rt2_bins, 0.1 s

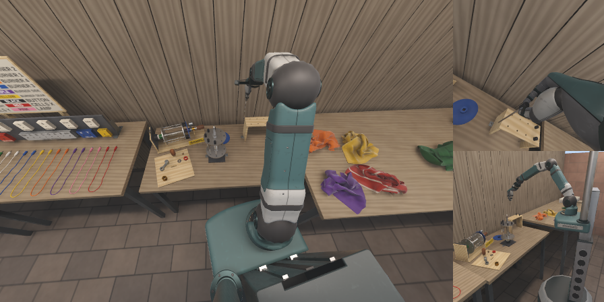R 690 -150 413, 6 5 -100, 94 -34 4, 2, tips 15 35 124, 16 59 125, 7 45 62. Camera 10 154 926, 56 -15 -82, -26 -96 0

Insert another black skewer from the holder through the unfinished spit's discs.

0 123 147 131 128 127 135 255 128 128 128 128 128 128 128 128 128
